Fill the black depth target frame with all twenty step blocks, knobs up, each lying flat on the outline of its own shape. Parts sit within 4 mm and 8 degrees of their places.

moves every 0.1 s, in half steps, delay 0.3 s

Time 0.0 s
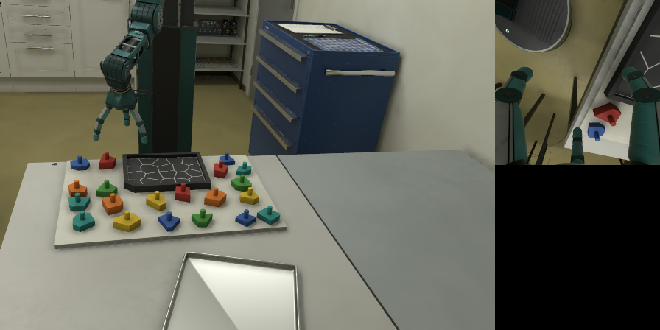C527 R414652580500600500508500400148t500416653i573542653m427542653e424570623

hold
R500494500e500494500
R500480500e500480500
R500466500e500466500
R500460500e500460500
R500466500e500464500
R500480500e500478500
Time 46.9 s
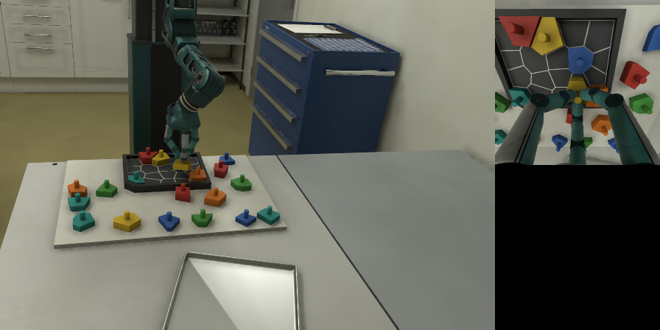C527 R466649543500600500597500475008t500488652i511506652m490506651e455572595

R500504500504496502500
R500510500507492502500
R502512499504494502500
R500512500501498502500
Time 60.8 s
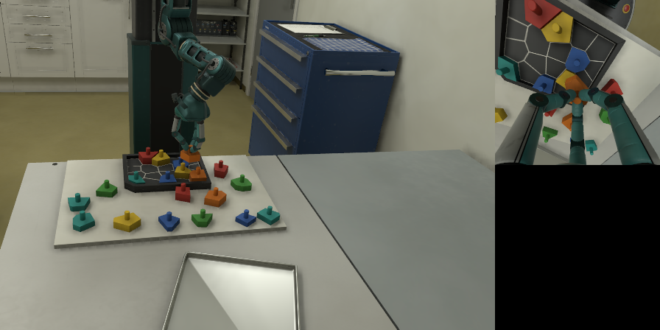C527 R473644548500600499598501519007t500488651i510506651m489506651e451572602

R500504500
hold
Rm511493493
hold
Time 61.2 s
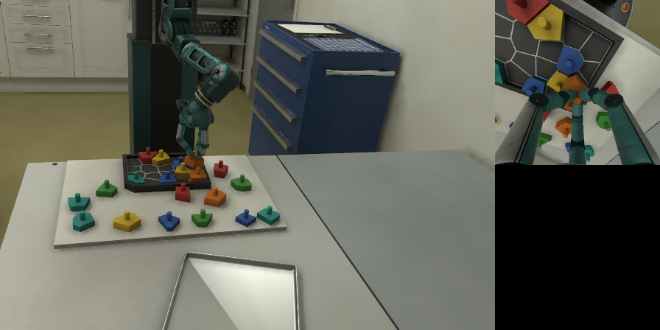C527 R475648549500600500598500519007t500488651i510506652m489506651e451573601

R500500500500504500500
R500502500500510500500
R500506500501512502500
R501508502500510503500
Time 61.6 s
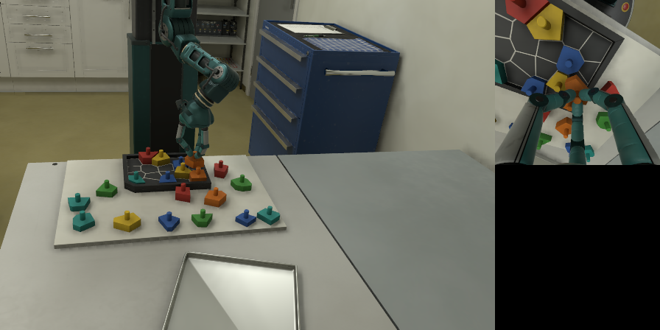C527 R475648549500600500598500519008t500488651i510506652m489506651e451573601

R503508500500508503500
R502510499500504500500
R500510500
R498512501
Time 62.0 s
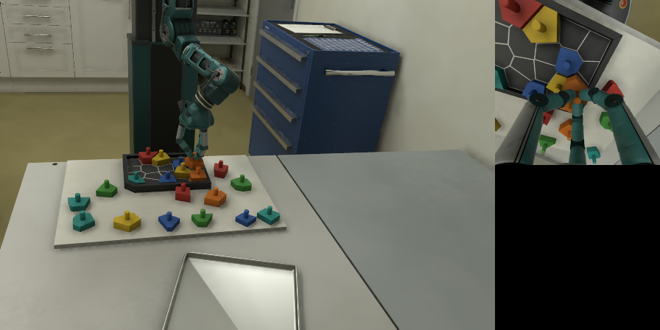C527 R475650549499600500599501512008t500488651i510506652m489506651e453573599

R500514500
R500514500
R502512499
R500514500i490494494m510493494
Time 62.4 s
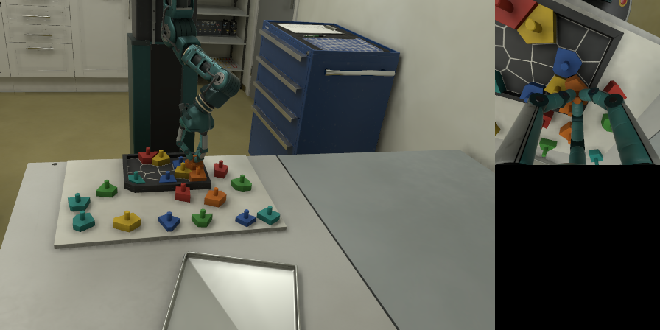C527 R475652549499600500599501510008t500488651i510506652m489506651e453573599

R500512500t500504498i495497497m505497497
R500506500t500499500i500500501m500500501
Ri501500500m499501500
Rt500498500i501501500m499501500
